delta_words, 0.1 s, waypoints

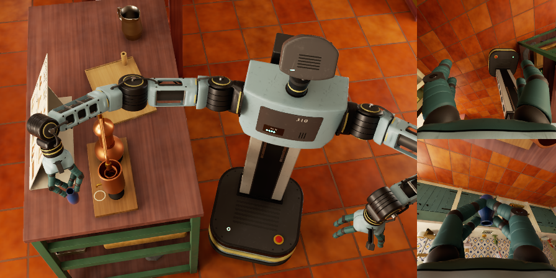R -369 1327 645, 18 91 -38, 90 0 44, 0, tips 19 -7 131, 19 7 131, -19 19 131, -19 -18 131. L 500 1355 521, 0 100 0, -98 0 20, 112, tips 19 66 131, 19 -66 131, -19 -66 131, -19 66 131. Base. Camera 2445, 3 85 53, 100 -4 0

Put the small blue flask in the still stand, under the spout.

R left 2 down 2 near 3 tipaway 0t500501499i500496499m500497499r500504499 L left 2 down 1 near 3 B524479547
